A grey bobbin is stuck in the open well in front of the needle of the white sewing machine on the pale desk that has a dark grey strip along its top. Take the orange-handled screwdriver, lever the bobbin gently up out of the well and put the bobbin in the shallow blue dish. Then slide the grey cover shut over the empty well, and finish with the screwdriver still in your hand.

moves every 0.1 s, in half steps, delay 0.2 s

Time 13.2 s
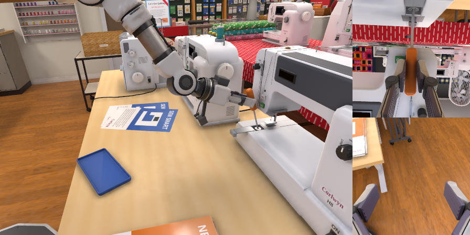C527 R394565229580560495495498400096e327457230 L552570409591536520478500598017e452489407

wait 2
L499500497506504501500
L500500491514506504500
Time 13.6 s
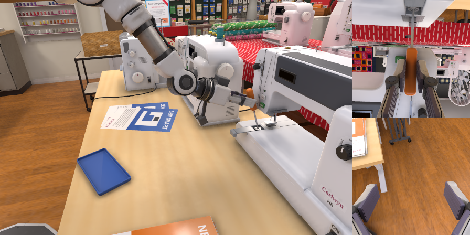C527 R394565229580560495495498400096e327457230 L552570409591536520479500598017e452489406

L500500485522508505500
L500502480525510507500
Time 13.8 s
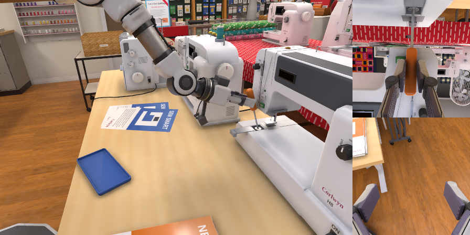C527 R394565229580560495495498400096e327457230 L552570408591536520480498598017e452490406

L500502476530512506500
L500504474532514507500
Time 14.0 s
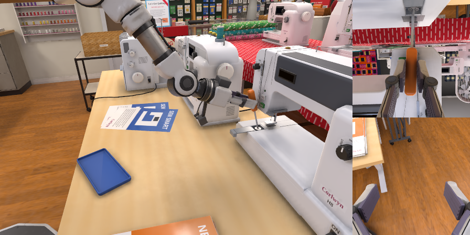C527 R394565229580560495495498400096e327457230 L552570407591536520482490598017e452490405

L500506474534514508500
L499506471535516509500
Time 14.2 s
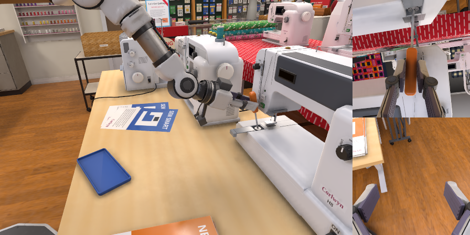C527 R394565229580560495495498400096e327457230 L553571404591536521486479597017e452491403

L497508472535516509500
L497508472536516507500
